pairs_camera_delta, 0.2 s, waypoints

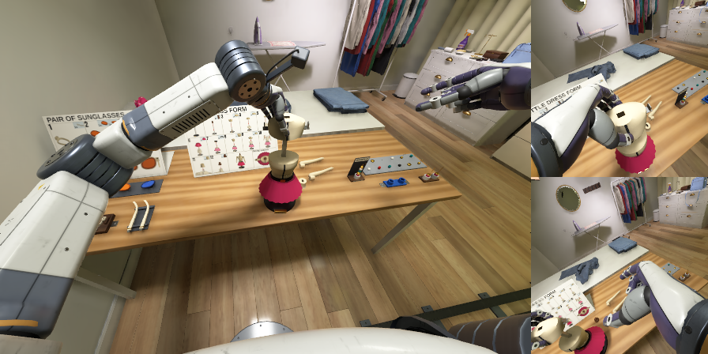R 340 -167 373, -66 5 75, 60 -57 56, 57, tips 15 -2 125, 15 96 126, 6 44 74, -10 40 66, -21 39 60. L 57 -154 504, 42 57 70, -4 78 -62, 58, tips 15 -7 124, 20 -80 125, 4 -81 125, -13 -77 121, -28 -76 109. Base. Head -8 46. Camera 613, 0 -70 -72

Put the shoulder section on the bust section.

R: position x=+0 y=+0 z=+0 grip=+1 middle middle_x=+0 middle_y=+0 middle_z=+0 ring ring_x=+0 ring_y=+0 ring_z=+0 little little_x=+0 little_y=+0 little_z=+0 | L: position x=+0 y=-2 z=+1 rotation rx=-3.5 ry=+0.0 rz=-0.7 grip=-15 thumb thumb_x=+1 thumb_y=-30 thumb_z=-4 index index_x=+0 index_y=+17 index_z=-3 middle middle_x=+0 middle_y=+10 middle_z=-2 ring ring_x=+0 ring_y=+3 ring_z=-1 little little_x=+0 little_y=+0 little_z=+0 | base forward=+0 left=+0 turn_left=+0.0
